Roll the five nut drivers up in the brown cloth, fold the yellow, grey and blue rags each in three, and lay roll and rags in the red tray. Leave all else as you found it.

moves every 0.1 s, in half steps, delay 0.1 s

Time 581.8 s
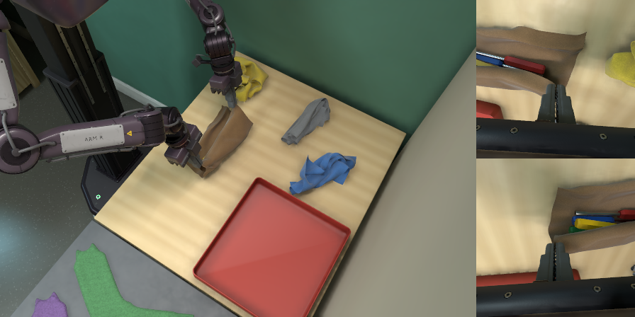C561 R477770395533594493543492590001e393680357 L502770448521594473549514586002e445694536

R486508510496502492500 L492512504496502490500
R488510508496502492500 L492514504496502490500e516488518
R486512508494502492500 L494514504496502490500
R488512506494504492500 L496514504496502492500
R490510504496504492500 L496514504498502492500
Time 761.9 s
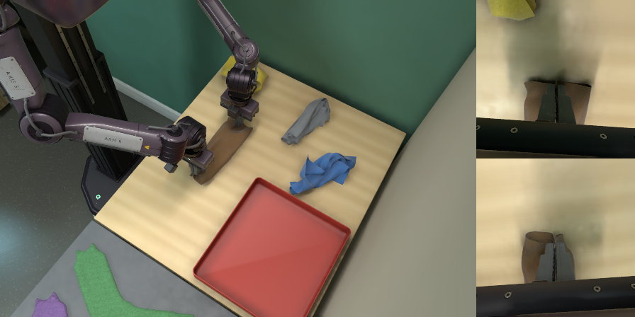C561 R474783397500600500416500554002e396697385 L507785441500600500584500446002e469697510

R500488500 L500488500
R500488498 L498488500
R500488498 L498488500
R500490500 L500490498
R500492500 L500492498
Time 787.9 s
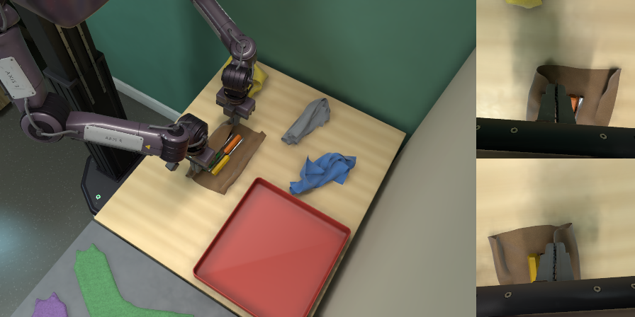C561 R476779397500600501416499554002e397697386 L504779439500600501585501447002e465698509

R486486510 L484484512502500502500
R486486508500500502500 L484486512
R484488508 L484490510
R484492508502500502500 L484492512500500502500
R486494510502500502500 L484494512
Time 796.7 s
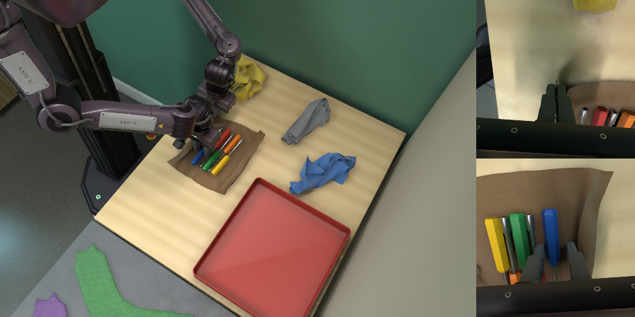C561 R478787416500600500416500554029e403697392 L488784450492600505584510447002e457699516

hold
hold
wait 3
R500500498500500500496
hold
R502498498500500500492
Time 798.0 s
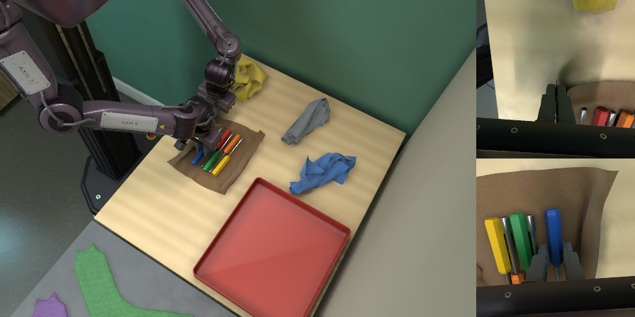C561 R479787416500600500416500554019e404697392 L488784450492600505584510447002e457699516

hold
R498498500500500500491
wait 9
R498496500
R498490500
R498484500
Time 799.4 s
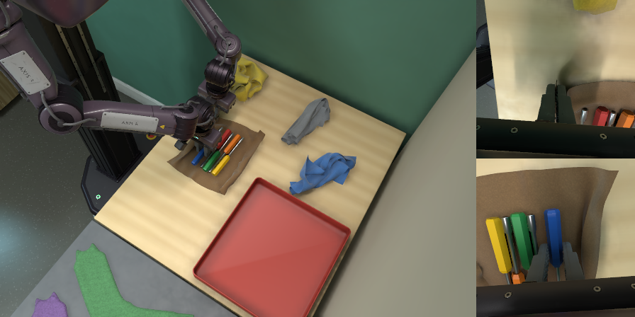C561 R480787416500600500416500554018e404697392 L488784450492600505584510447002e457699516

R498482498
R500480498
R500480498
R500484500
R500488500
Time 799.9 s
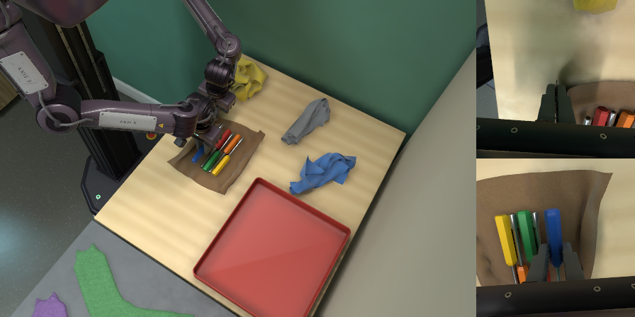C561 R480782415500600500416500554018e403697392 L488784450492600505584510447002e457699516

R500492500502498500500
R502496498
R506498496500498500500
R512498494
R516498492500498500500
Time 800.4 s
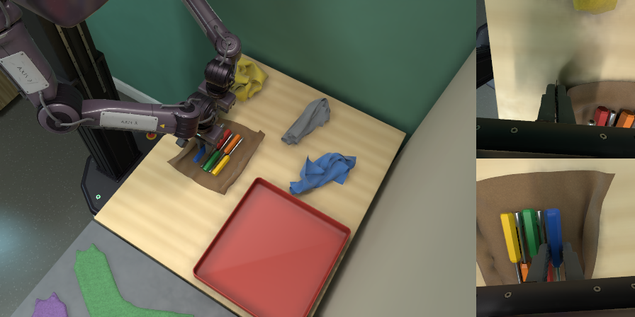C561 R481781415500600500415500552018e403697392 L488784450492600505584510447002e457699516

R520498490500496500500
R520500486
R522498486
R524498486500498498500
R524498486
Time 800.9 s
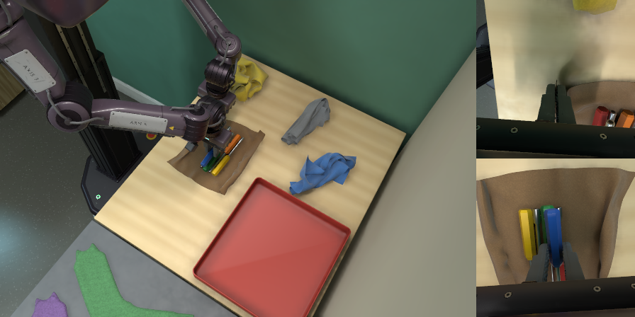C561 R488781412500600500414499551018e409695392 L488784450492600505584510447002e457699516

R518498488500498500500
R512498492500498500500
hold
hold
hold
R498498500
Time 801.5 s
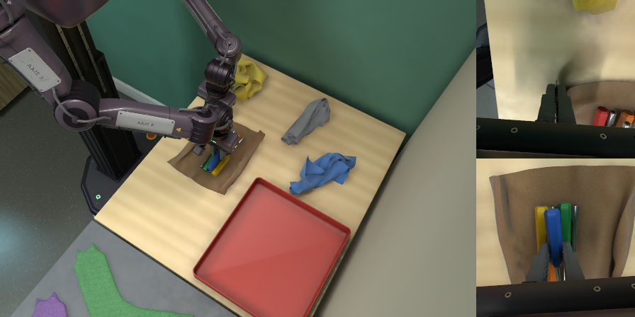C561 R492781409500600500413500549018e414693392 L488784450492600505584510447002e457699516

hold
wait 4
R498500500
R496502498
R496502498
R496502498
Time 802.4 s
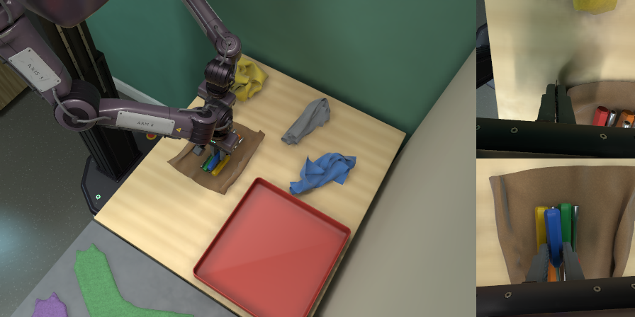C561 R492781409500600500413500549018e414693392 L488784450492600505584510447002e457699516

R498504500
R498504500
R498502500
R498502498
R496502498
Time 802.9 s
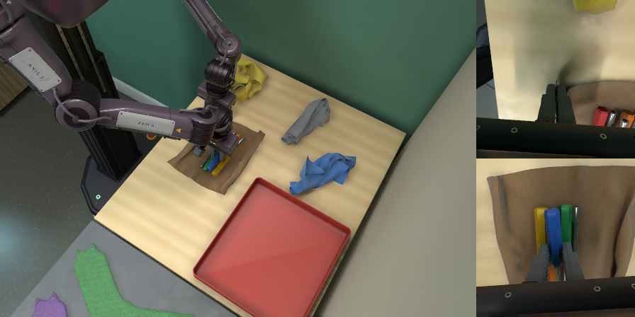C561 R492783409500600500413500549018e415693392 L488784450492600505584510447002e457699516

R496502500
hold
R498500500
hold
R498498500
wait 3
R498498500498500500507
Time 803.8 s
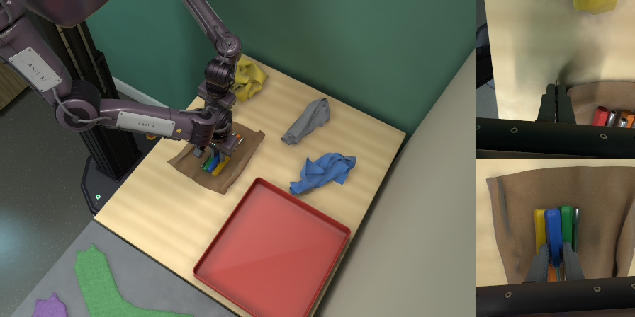C561 R491783409500600500413500549018e415693392 L488784450492600505584510447002e457699516

hold
R498498500500500500510
R496498500500500500508
hold
hold
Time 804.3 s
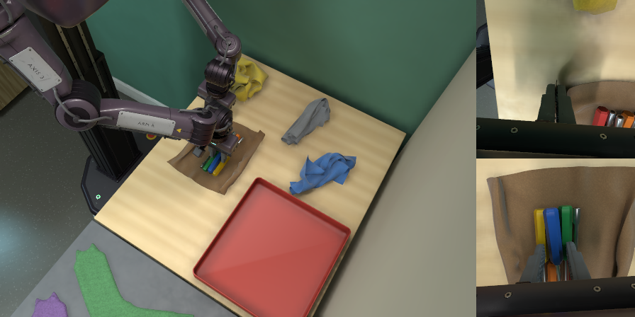C561 R491783409500600500413500549028e415693392 L488784450492600505584510447002e457699516

R498498500
hold
R498496500
R498492500
R498486500
R498480500
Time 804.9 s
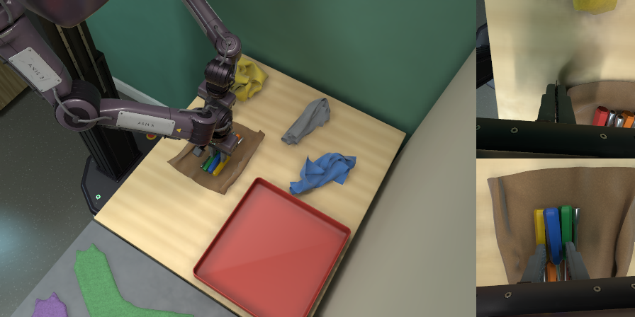C561 R491783409500600500413500549026e414693392 L488784450492600505584510447002e457699516

R498478500
R498478500
R496480498500500500503
R494484498
R490490498500502500500
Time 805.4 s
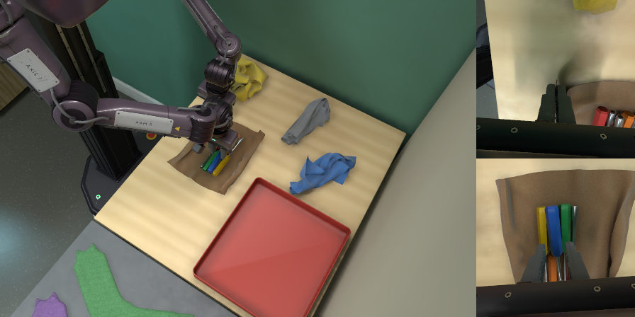C561 R491777409500600500413500549026e413694392 L488784450492600505584510447002e457699516

R484492498500504500500
R476492494500504500500
R468492490
R464494488500502500500
R462496490500504500500
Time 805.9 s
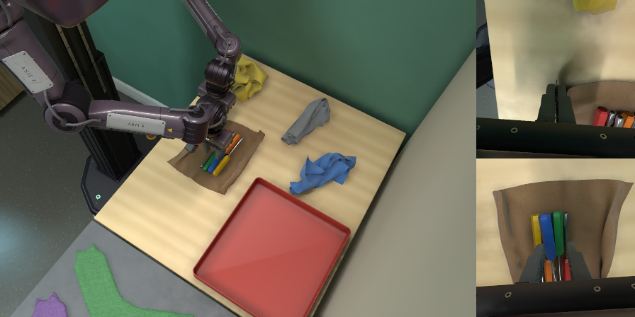C561 R487775407500600500414500551029e407696391 L488784450492600505584510447002e457699516

R462496490500504500503
R470498492
R478498494
R488498496
hold
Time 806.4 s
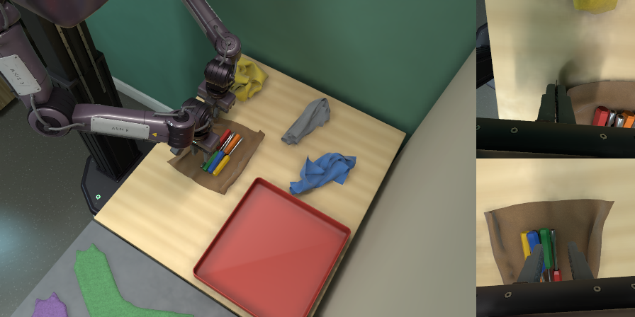C561 R478774405500600500415500553032e399698390 L487784450492600506584510447002e457699516

hold
hold
R494500502
R486500504
R478502504500502500500
R474504504
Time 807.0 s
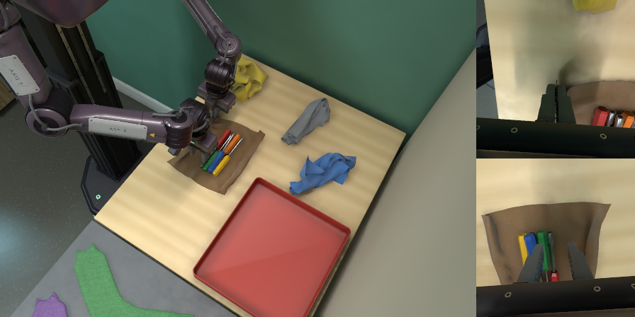C561 R477774405500600500415500553032e398698390 L488784450492600505584510447002e457699516

R470504506
R468504506
R468504506
R468504506500500500503
R468506506
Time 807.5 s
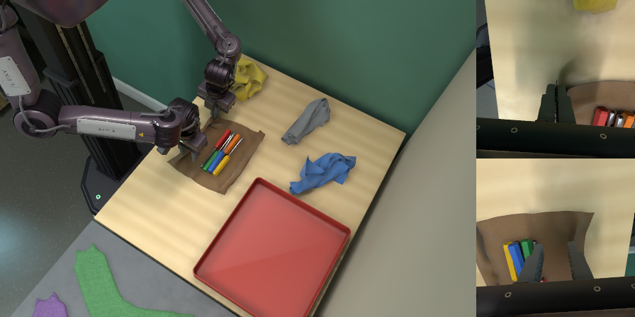C561 R469776406500600500416500554032e391699390 L488784450492600506584510447002e457699516

R468506508
R468506506
R468504506
R470504506
R472504506
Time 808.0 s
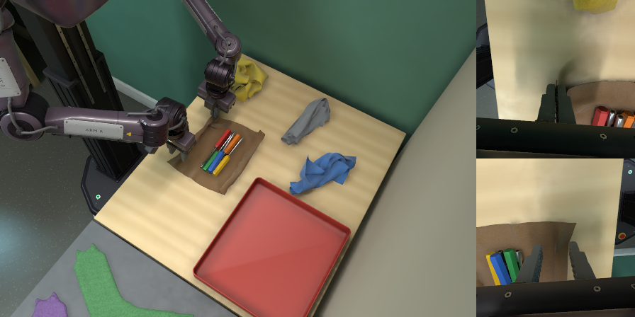C561 R461777407500600500416500554035e383699388 L488784450492600506584510447002e457699516

R480502504
R484502504
hold
hold
hold
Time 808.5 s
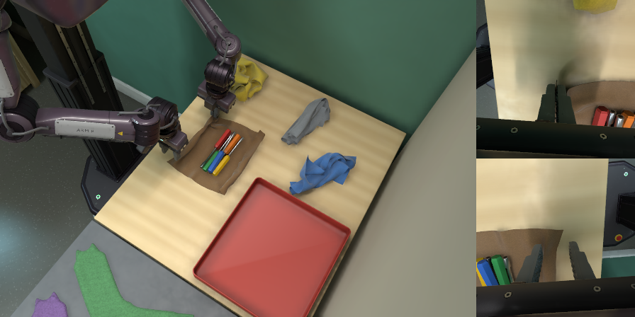C561 R456778408500600500416500554035e379698387 L488784450492600506584510447002e457699516

hold
R498502500500504498500
R498504498500508498497
R498508498500512498500
R500510498500514498500
R500512498498516498500
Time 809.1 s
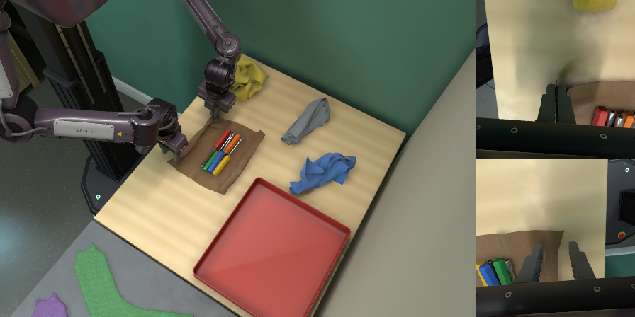C561 R456779408501600500419501558032e378698386 L488784450492600505584510447002e457699516

R500512498498518496497
R500510498498520496500
R498510498498520496500
R498510498500518496500
R498510500500516496500
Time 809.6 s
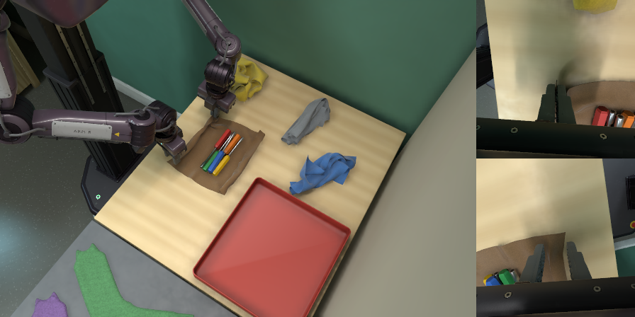C561 R457782407503600498429503570029e377697385 L488784450492600506584510447002e457699516

R498510502500512498500
R498510500500504500497
R498510500
R500508502
R498508502
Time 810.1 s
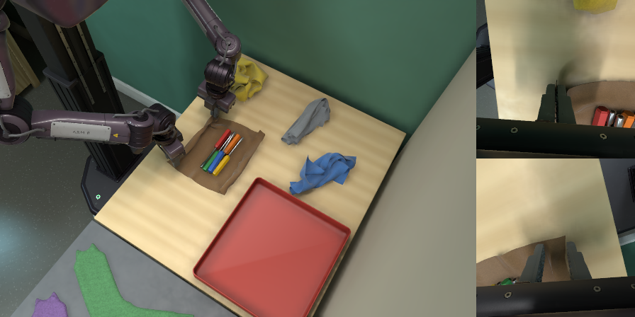C561 R456786407504600498436504577029e377697385 L488784450492600506584510447002e457699516

R498506502
R498504500
R500502500
hold
hold
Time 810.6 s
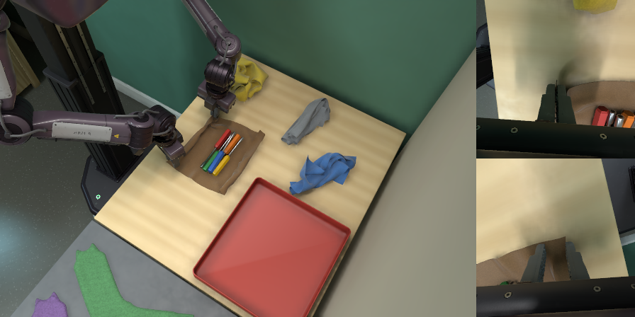C561 R456788407504600498436504577026e377697384 L488784450492600506584510447002e457699516

hold
R498500500
R498502500
R498504500
hold
R498504502498500500496
R496504502
R494504504500500500490
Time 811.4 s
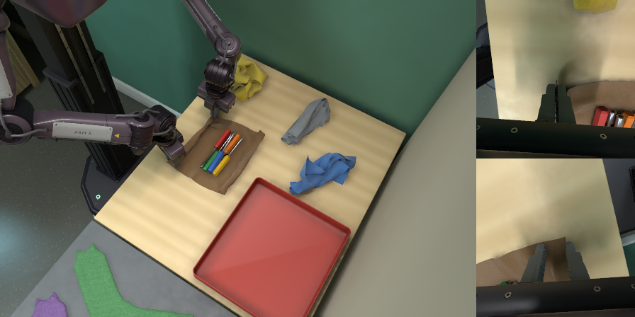C561 R457788407504600497436505577026e378697384 L487784450492600506584510447002e457699516

R494504506
R492504508500500500490
R494504506500500500497
R492504506500500500492
R492504506500500500494
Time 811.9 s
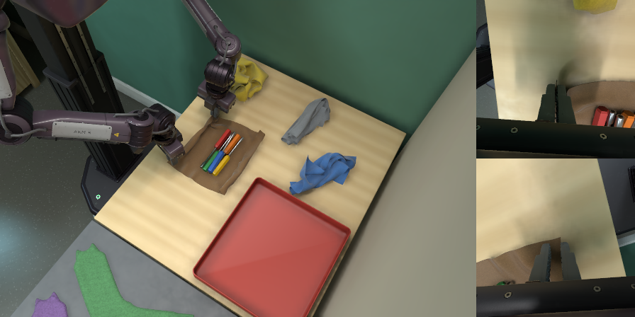C561 R456788408504600497436505577007e377697384 L488784450492600506584510447002e457699516

R492504506500500500495
R492504506
R492504504
hold
R494506502500500500500
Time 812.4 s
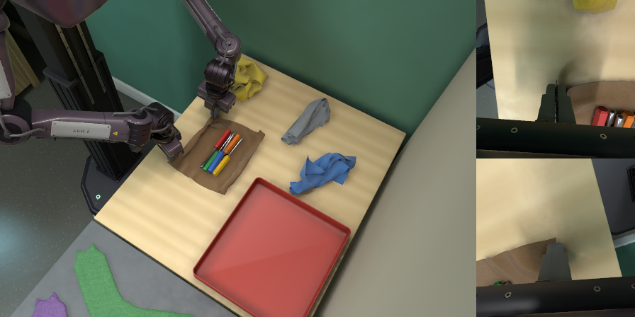C561 R455788410504600497436505577000e377697384 L488784450492600506584510447002e457699516

hold
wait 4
R498500500500498500500
R496502500502496502500
R498500498502492504500
R500496498502490504500
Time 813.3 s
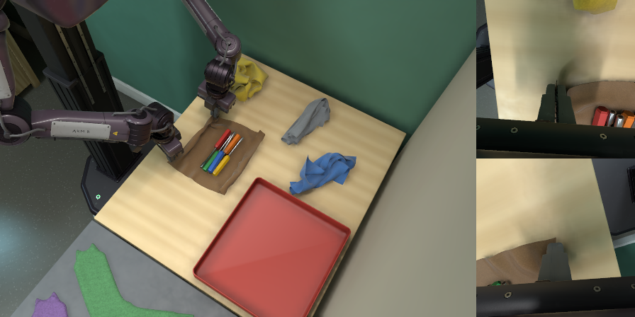C561 R455788410504600498435504576000e377697384 L488784450492600506584510447002e457699516

R502492496502488504500
R502490496502486504500
R502490498502486504500
R502492498504488504500
R502492496504488504500
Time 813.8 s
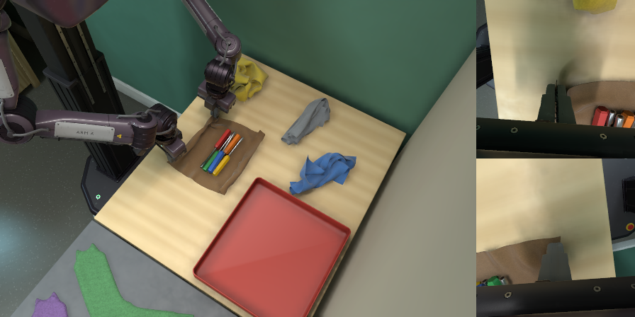C561 R455786409500600500427500568000e379698385 L488784450492600506584510447002e457699516

R502492498502488504500
R502494498500492504500
R502496498500494502500
hold
hold
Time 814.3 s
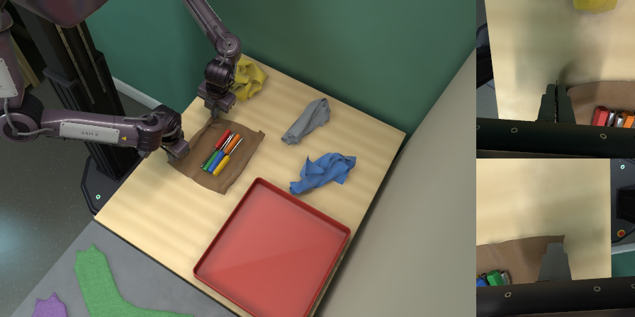C561 R456785408497600502421497561000e382698387 L488784450492600506584510447002e457699516

hold
R498498500500504500510
R500498498500506498516
R502500496498510496500
R502500494498514496529
R500500496498516496500
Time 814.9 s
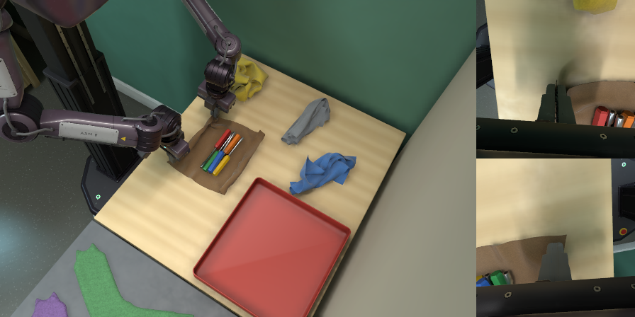C561 R457785407498600501423498564000e381698387 L488784450492600506584510447002e457699516

R500500496498516496531
R500502498498512496500
R500502498498508498500
hold
R498502500
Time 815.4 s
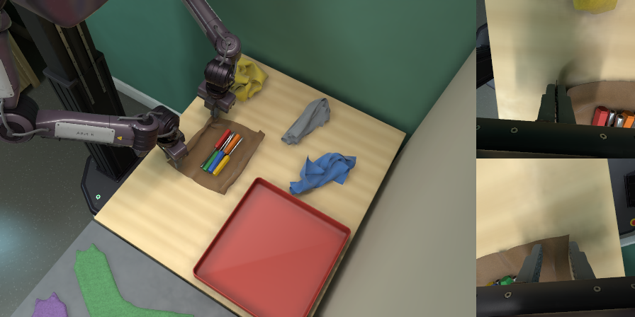C561 R457785406501600500432501573035e379698386 L488784450492600506584510447002e457699516

hold
R498504500
R498504502
R498506502
R498506502
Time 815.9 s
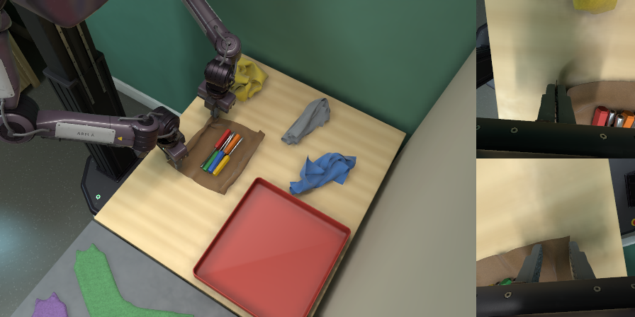C561 R457786406501600500432501573035e379698386 L488784450492600506584510447002e457699516

R500506500
R500504500
hold
R498500502
hold
R498500500
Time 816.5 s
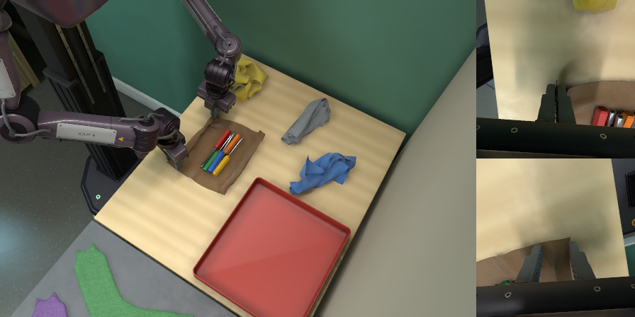C561 R457788406501600500432501573035e380698386 L488784450492600506584510447002e457699516

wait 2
R498502500
R498504500
R498504500
R498506500500502500495
hold
R500504498498500500490
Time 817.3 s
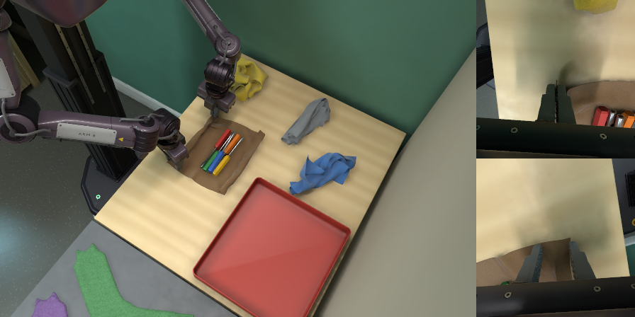C561 R458788406501600500432501574035e380698386 L487784450492600505584510447002e457699516

R502504496
R502504494500500498496
R502504494
R502504494500500500495
R502504494
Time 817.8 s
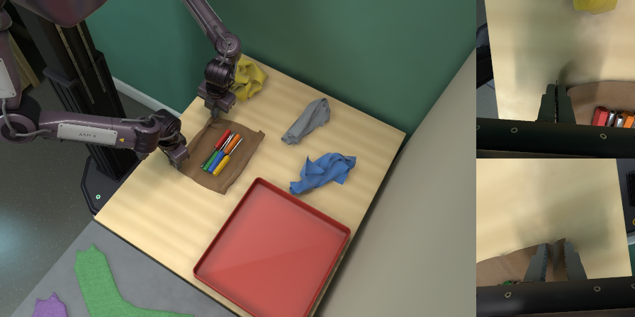C561 R458788405501600500432501573018e381698385 L488784450492600505584510447002e457699516

R502504494498502500495
R502504494
R500504496500500500494
R500504494500500498494
R500504494
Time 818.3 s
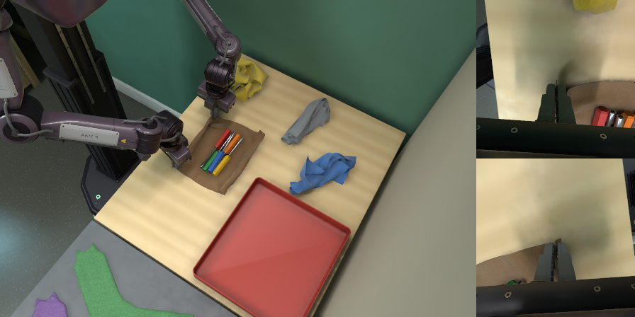C561 R460788404501600500432501574005e382698386 L488784450492600505584510447002e457699516

R502506492
R502506492
hold
R498504498
R498504498
hold
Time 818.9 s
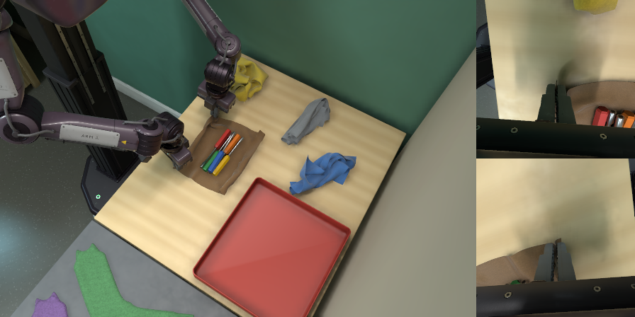C561 R461788403502600500432501574005e382698385 L488784450492600505584510447002e457699516

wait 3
R498500500500498500500 L500494502
R498502498500496502500
R498500498500494502495 L498498500
R496496500500492502500
R498494500500490502500
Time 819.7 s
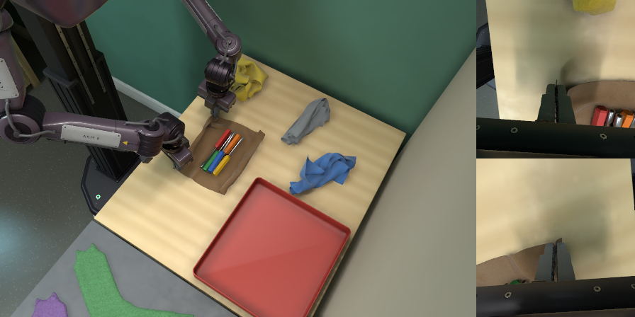C561 R461788403501600500430500572004e383698385 L488784450492599506584510447002e456699516

R500492500502490502500
R498490500502490502500
R498490502500490502500
R498492502500490502500
R500492502502492502500
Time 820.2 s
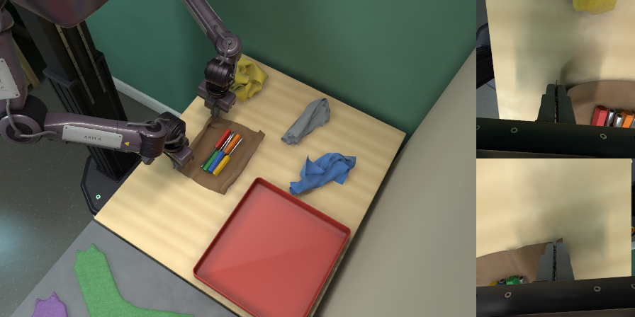C561 R460786403499600501424499565002e384698385 L488784450492600506584510447002e456699516

R498494500502494502500
R498496500500496502500
hold
hold
hold
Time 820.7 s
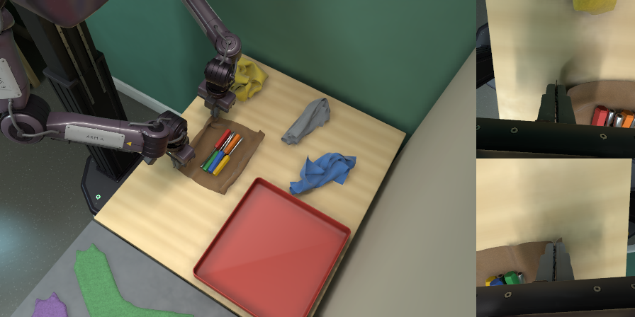C561 R460785403497600501421497561002e385698386 L488784450492600506584510447002e456699516

R498496500500498500500 L500494500
R500492500 L500488500
R500490498 L500486500
R500488498502498500500 L502484500498500498500
R504484496502496500500 L504484500
R504484496 L506484500
